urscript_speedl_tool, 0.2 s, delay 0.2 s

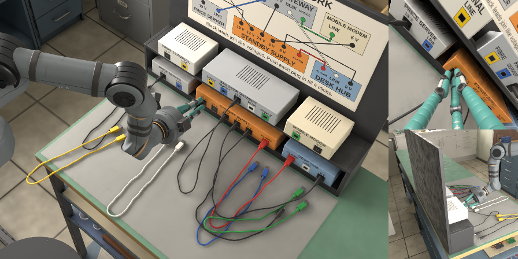R 55 1200 1009, 57 32 76, 19 -95 26, 13. Base. Camera 1257, 3 80 60, 100 -4 0

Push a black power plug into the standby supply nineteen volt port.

speedl(in_tool([0.001, 0.005, 0.008, 0.00, 0.00, 0.00]), a=5)
rq_move(255)
set_base([0.000, 0.000, 0.00])
